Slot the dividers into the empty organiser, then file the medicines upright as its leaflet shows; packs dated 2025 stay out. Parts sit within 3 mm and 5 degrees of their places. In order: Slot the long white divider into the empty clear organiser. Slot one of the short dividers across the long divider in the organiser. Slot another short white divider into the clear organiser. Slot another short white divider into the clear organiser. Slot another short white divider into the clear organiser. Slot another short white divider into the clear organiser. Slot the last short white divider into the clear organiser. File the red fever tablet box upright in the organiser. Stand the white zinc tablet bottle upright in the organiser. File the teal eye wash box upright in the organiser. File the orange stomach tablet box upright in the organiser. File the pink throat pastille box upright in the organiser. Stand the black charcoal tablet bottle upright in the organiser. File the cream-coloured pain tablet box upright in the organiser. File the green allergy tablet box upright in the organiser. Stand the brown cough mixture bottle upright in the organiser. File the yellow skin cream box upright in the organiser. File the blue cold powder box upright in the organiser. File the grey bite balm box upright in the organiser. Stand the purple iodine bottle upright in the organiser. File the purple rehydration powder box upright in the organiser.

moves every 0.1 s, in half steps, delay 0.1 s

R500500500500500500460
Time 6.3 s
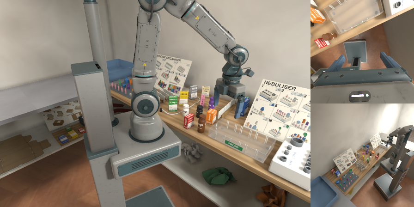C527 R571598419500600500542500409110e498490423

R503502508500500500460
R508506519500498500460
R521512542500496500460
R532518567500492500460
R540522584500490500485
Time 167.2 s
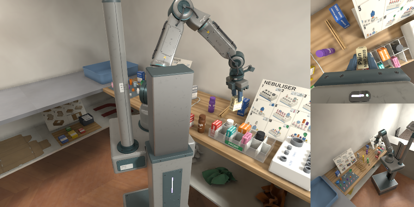C527 R610615475523597510539500408029e527504481

R514504392500484500500
R514504392500484500500
R512504392500484500500
R512502392498484500500
R512502392498484500500e544512459
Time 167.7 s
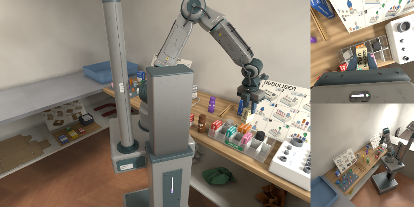C527 R614616446521597513552500415029e538503465

R512508392500484500500e548518458
R514514394500484500500
R511526400498484500500
R508542416500484500500
R507546441500488500500
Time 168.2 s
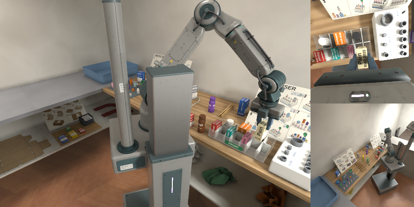C527 R617621418518597515565500424029e551508453

R505536469500492500500
R501522490
R500512498498498498500
R500506500
R498504502500500500500
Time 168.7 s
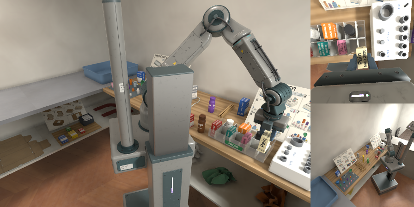C527 R618629412518597516569499428029e559513447

hold
R500500500
hold
hold
R505500506
R511500511502500502500
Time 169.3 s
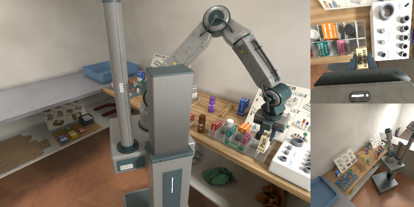C527 R618629412518597516569500428029e559513447

R520500518
R525502521
R518506518
R511508511
R505508506
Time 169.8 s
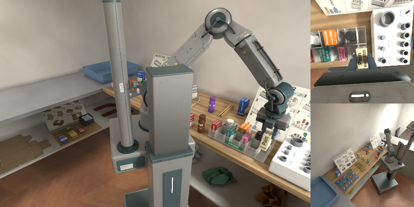C527 R623630417517597517569501428029e561515449

R502508502
R500508500
R500508500
R498508500
R498508500
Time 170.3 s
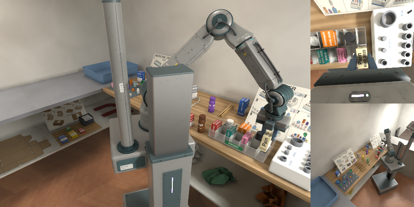C527 R623632417517597517569501428029e563517449

hold
hold
R500500500
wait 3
R500514500
R500530500
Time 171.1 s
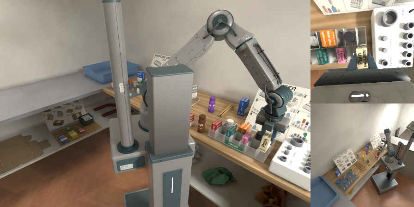C527 R623633417517597517569501428029e563517449

R500544500
R500550500
R500540500e522522497
R500524500e514516500
R500512502
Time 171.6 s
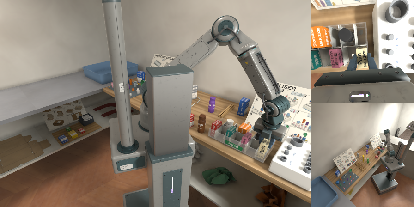C527 R623644417517597517569501428029e568523447

R500504500
hold
hold
hold
hold
hold
R500502500
R500504500
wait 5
R500504500500500500513
hold
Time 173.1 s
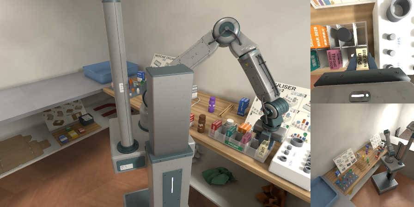C527 R623645417517597517569501428029e569523447

hold
hold
R500492500
R500478500
R498460502
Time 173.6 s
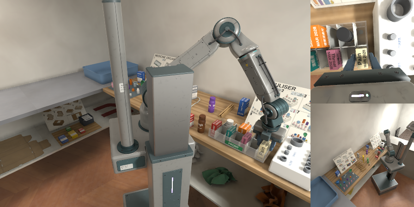C527 R623645417517597517569501428042e569523447

R496444502498502500500
R486442516498504500500
R468454540498508500500
R451470560496512502500
R440482573496514504500
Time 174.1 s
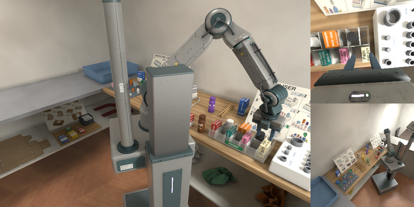C527 R620632421518597516567500426042e560514452

R435488580498514504508
R433494582498514504500
R431496582496514504500e437474548
R431496582497514506500
R433496582499514506500
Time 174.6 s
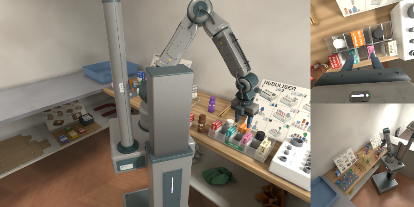C527 R602629442516598511556500417050e542505463

R433496582498514504500
R433496582496514504500
R431496584496514504500
R433496582499514506500
R433498582499514506500
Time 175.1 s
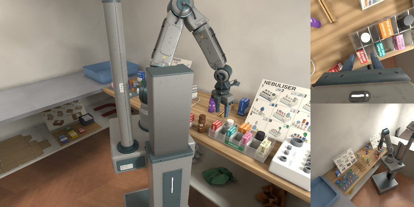C527 R584628465513599506545499410050e524500472

R431498582498514504500e432498536
R431496584498514504500e429502534
R431494584501514506500e431504530
R431496584501516506500e431508528
R431496582499516506500
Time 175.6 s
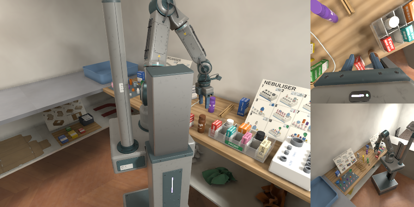C527 R565627487509600503532500405050e505499481

R431496582499514506500
R431496584500514504500
R431496584500514504500
R431496582501514506500
R431496582501514506500
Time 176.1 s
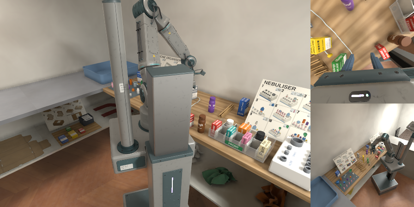C527 R546626509506600501518500402050e487503488

R435496582501514506500e444526523
R436496578501512506500
R447496564500510504500
R465492542500508504500
R480494522
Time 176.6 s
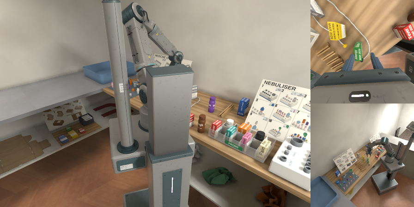C527 R529625530501600500506500400050e473509493

R493500509
R500504502
R502504500
hold
hold
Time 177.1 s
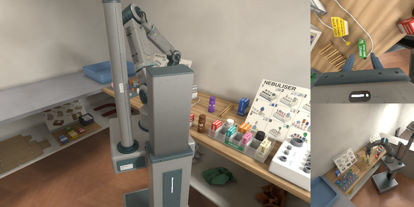C527 R527625533500600500505500400050e471510493

hold
hold
R500516500
R500534498500502500500
R502554498
R502564500
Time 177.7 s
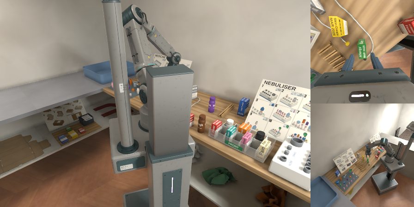C527 R527628533500600500504500400050e472511496

R502556500
R500536500
R500518500
hold
R500502500
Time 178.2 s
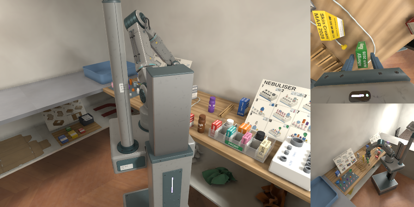C527 R527640533500600500504500400050e475517503

R500500498500500500476
hold
hold
hold
R500498500
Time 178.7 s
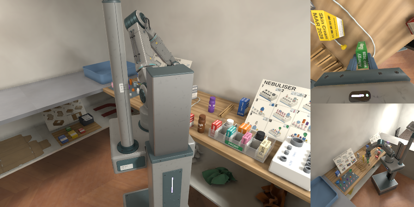C527 R527641533500600500504500400029e475517503

R500486500500500500495e489498495
R500470500
R500452498500498500500
R507438493500496500500
R528442477500490500500
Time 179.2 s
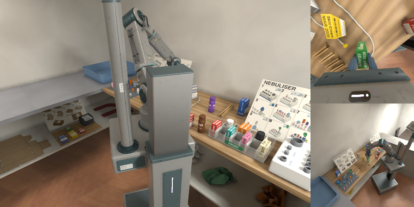C527 R527633532500600500505500400029e473514500

R549454456500484500500
R566466440498480500500
R575472433498478500500
R577478431500476500500
R579480431500476500500e554480478
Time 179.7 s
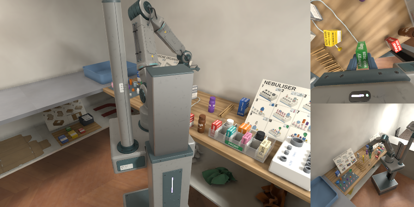C527 R543622519500600500522500402029e483505490

R578482429498476498500
R576482429498478498500
R576482429500478500500
R577482431500476500500
R577482431500476498500
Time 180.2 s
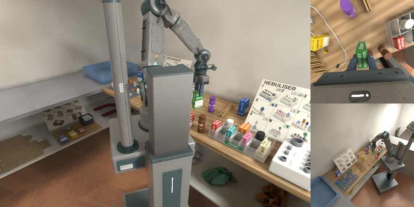C527 R564617499499600500543501410029e499500483

R577482431498478498500
R578482429498478500500e552504496
R579486431500476500500e554508498
R573494435500478498500
R564502440500482498500
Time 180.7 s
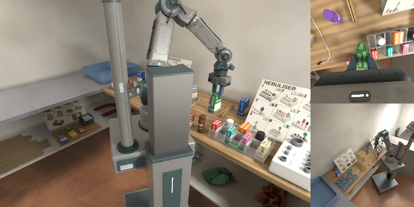C527 R585613481500600500562501421029e513500480

R544508459500486500500
R524510479500490500500
R509510493
R502508498
R500504500
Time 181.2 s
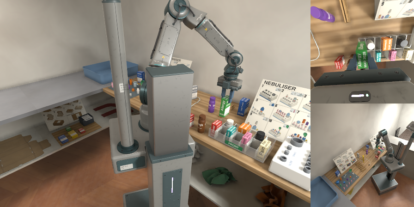C527 R593615473500600500569500428029e523503480

R500502500
hold
hold
hold
R498510498498500500500
R496522498498498500500
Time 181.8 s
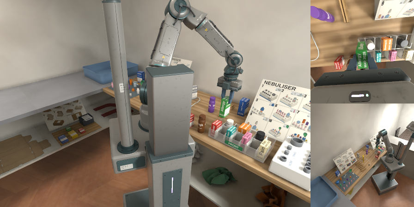C527 R593616473500600500569500428029e524503480

R498536498
R498546498
R498542498
R500534500
R500536500
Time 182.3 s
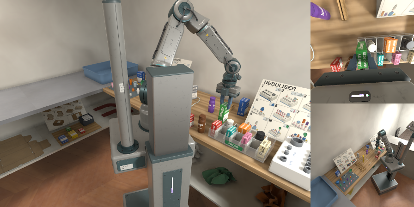C527 R592625473500600499569500428029e529506484

R500542500
R500546500
R498544500
R498532500
R500518500
